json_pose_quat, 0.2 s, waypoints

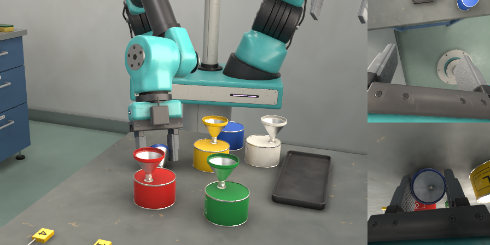R 771 -42 23, 33 14 -93, -40 92 0, 48. L 506 309 278, 44 -21 -88, -47 -88 -3, 94. Camera 1622 102 382, -94 -11 -32, -12 99 3
{"right": {"position": [0.771, -0.042, 0.023], "rotation": [0.180, -0.199, 0.963, 0.035], "gripper": 0.048}, "left": {"position": [0.506, 0.309, 0.278], "rotation": [0.049, 0.938, -0.240, 0.245], "gripper": 0.094}}

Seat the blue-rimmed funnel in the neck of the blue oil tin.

{"right": {"gripper": 0.038}}
